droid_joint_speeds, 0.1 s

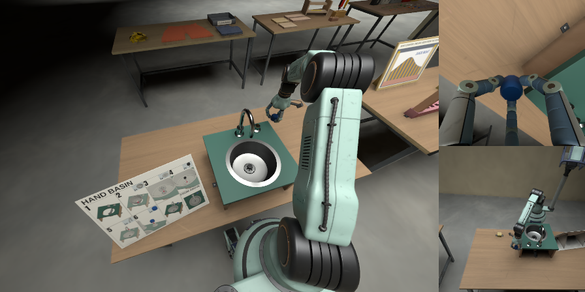R joints 27 43 73 4 57 -138, 531 -277 193, -1 0 -100, -33 94 0, 31, tips 0 -23 146, 19 11 146, -21 12 146. Torso joints 285. Base. Camera 41 190 784, 54 -16 -83, -28 -96 0

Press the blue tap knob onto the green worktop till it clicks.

[-0.17, -0.50, 0.43, 0.02, 0.08, 0.74, 0.89, 0.000, 0.000, 0.000, 0.000, 0.000, 0.000, 0.000, 0.000, 0.000, 0.000, 0.000, 0.000, 0.00]
